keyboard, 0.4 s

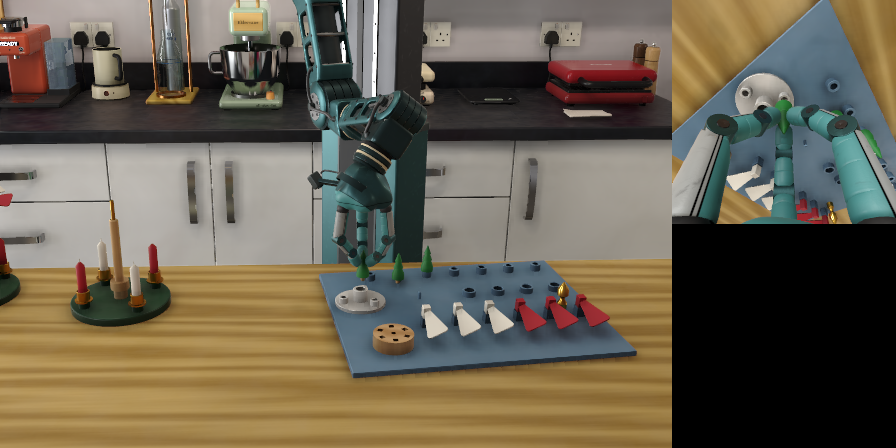R 48 518 1234, 1 100 0, 86 -1 52, 8, tips 0 -13 152, 11 6 152, -11 6 152. Base. Camera 600, 0 35 94, 100 -1 0

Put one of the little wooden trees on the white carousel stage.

> f15 w1 x8
